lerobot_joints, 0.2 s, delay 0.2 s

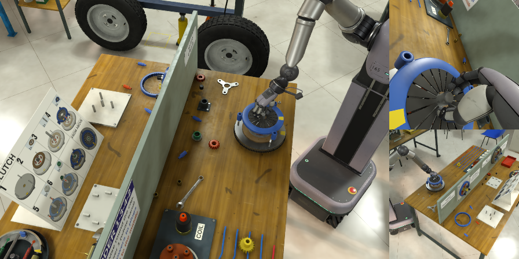R joints 143 25 -2 116 47 21 -52, 506 -265 136, 1 2 -100, 93 -36 0, 34, tips 12 16 105, 19 62 105, 5 63 105, -8 34 54. Torso joints 798. Base. Camera 1405 202 1244, -46 -43 -78, -68 73 0
{"j1.pos": 142.7, "j2.pos": 24.8, "j3.pos": -2.1, "j4.pos": 115.5, "j5.pos": 46.8, "j6.pos": 21.5, "j7.pos": -52.3, "grip.pos": 42, "thumb_x.pos": 12.4, "thumb_y.pos": 15.8, "thumb_z.pos": 104.7, "index_x.pos": 19.4, "index_y.pos": 62.0, "index_z.pos": 105.2, "middle_x.pos": 5.0, "middle_y.pos": 62.5, "middle_z.pos": 105.3, "ring_x.pos": -8.4, "ring_y.pos": 33.6, "ring_z.pos": 53.8, "t1.pos": 797.8, "forward.pos": 0.0, "left.pos": 0.0, "turn_left.pos": 0.0}

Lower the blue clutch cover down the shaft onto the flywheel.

{"j1.pos": 148.0, "j2.pos": 18.4, "j3.pos": -6.0, "j4.pos": 116.5, "j5.pos": 53.2, "j6.pos": 15.3, "j7.pos": -54.3, "grip.pos": 42, "thumb_x.pos": 12.4, "thumb_y.pos": 15.3, "thumb_z.pos": 104.7, "index_x.pos": 19.4, "index_y.pos": 62.1, "index_z.pos": 105.2, "middle_x.pos": 4.9, "middle_y.pos": 62.7, "middle_z.pos": 105.2, "ring_x.pos": -8.4, "ring_y.pos": 33.6, "ring_z.pos": 55.1, "t1.pos": 797.8, "forward.pos": 0.1, "left.pos": 0.1, "turn_left.pos": 0.0}
